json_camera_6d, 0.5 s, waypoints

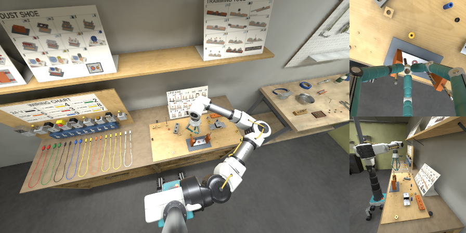R 155 116 936, 10 52 85, 99 -12 -5, 12, tips 0 -13 198, 10 6 198, -10 6 198. Base. Camera 1084, 0 -54 -84
{"arm": {"position": [0.155, 0.116, 0.936], "rotation": [-0.074, -0.844, 0.532, 0.992, -0.115, -0.045], "gripper": 0.012, "thumb": [0.000, -0.013, 0.198], "index": [0.010, 0.006, 0.198], "middle": [-0.010, 0.006, 0.198]}, "base": [0.000, 0.000, 0.000]}

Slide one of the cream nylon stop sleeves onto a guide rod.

{"arm": {"position": [0.268, 0.148, 0.940], "rotation": [-0.198, -0.826, 0.528, 0.975, -0.223, 0.016], "gripper": 0.000, "thumb": [0.000, -0.003, 0.195], "index": [-0.003, -0.002, 0.193], "middle": [0.003, -0.003, 0.192]}, "base": [0.000, 0.000, 0.000]}
